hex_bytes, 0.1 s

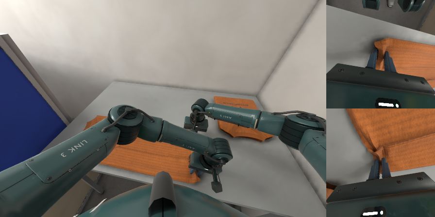R 162 552 392, 0 100 1, -98 0 21, 8. L 139 554 202, -19 98 5, -96 -20 19, 20. Base. Head 0 42. Camera 570, 0 67 74, 100 0 0

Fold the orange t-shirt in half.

800800800800800800F3B8008098087EE7FF802DF7800800800800800
